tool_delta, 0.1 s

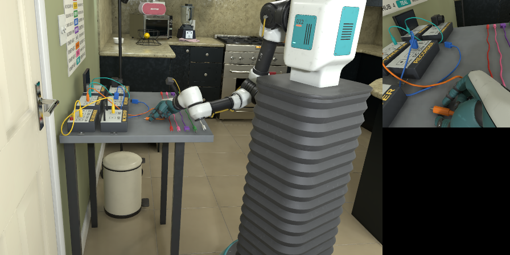R -144 474 1401, -72 68 -11, -15 0 99, 10, tips 15 29 124, 15 65 125, 7 44 74, -10 40 66, -21 39 59. Base. Camera 1338, 2 34 94, 100 -6 0

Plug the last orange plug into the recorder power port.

R496500502500500500501t500500500i500500500m500500500r500499499l500500500 B500500500
